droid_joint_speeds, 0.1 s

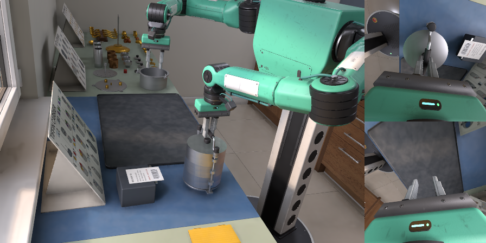R joints 74 81 -74 125 -92 91 -13, 436 -408 1077, 0 -1 -100, 83 -56 0, 40. L joints 82 19 -99 109 -101 81 -18, 467 -5 969, -1 0 -100, 95 -33 -1, 13. Torso joints 738. Base. Camera 1168 691 1504, -57 -68 -46, -80 60 10

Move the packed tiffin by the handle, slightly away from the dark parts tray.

[0.00, 0.00, 0.00, 0.00, 0.00, 0.00, 0.00, 0.64, -0.02, 0.02, -0.02, -0.01, -0.02, -0.02, -0.02, 1.00, 0.000, 0.000, 0.000, 0.00]
